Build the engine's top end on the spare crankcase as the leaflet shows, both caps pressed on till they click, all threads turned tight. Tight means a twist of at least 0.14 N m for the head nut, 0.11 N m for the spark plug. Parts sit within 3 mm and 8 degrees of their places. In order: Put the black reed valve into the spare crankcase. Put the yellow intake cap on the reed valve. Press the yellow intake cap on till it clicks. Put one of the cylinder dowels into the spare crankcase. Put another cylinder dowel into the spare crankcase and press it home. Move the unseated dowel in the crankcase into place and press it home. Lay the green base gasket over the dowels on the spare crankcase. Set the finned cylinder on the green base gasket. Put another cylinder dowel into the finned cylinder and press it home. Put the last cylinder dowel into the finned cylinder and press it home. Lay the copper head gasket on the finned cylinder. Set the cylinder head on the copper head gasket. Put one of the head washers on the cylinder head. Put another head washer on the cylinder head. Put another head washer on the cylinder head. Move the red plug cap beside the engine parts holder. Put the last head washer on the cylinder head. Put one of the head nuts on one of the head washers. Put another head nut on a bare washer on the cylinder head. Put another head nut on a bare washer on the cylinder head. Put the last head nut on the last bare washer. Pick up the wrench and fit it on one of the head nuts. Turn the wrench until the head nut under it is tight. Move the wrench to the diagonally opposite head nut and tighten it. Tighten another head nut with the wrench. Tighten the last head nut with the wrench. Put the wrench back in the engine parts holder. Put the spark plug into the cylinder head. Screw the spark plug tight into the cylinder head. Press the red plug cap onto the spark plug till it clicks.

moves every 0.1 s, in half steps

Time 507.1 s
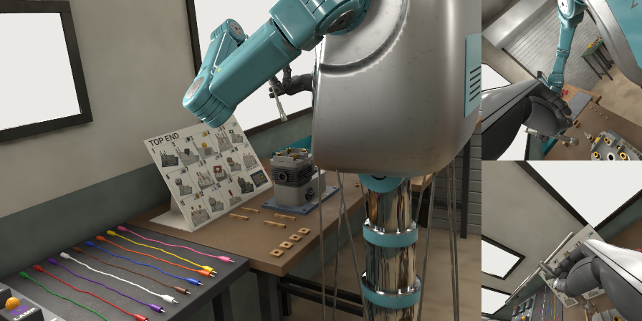C515 R523534578427506432436530571004t515538624i521556624m504556625e644511598 L527528554528594520425534444004t516463624i524444626m506444625e481524471

R502572501
R502576501
R502572501
R502558501
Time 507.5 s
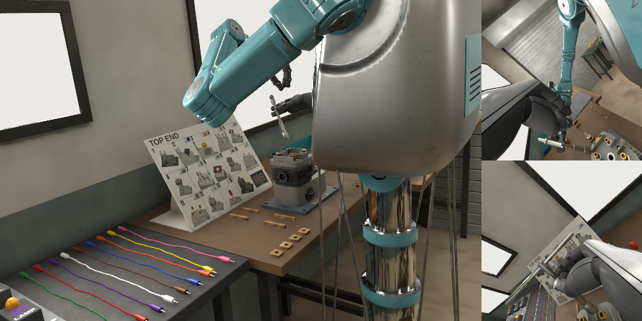C515 R524551578427506432436530571004t515538624i521556624m504556625e643520594 L527528554528594520425534444004t516463624i524444626m506444625e481524471

R500540500
R500520500
R500506500
hold
hold
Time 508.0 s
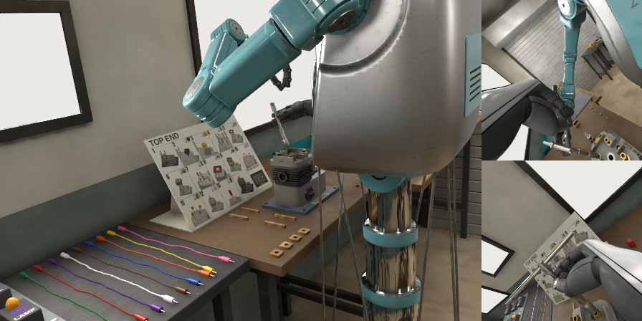C515 R524554578427506432436530571004t515538624i521556624m504556625e642523592 L527528554528594520425534444004t516463624i524444626m506444625e481524471

R499502497503502497500
R498506495506506496500
R500506496
R501504498503502499500
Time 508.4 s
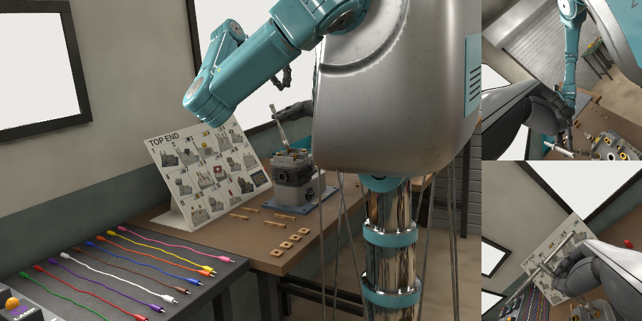C515 R523555577425509434439530573004t515538624i521556624m504556625e643525590 L527528554528594520425534444004t516463624i524444626m506444625e481524471

R503502499
R503500497
R504498495
R506498496
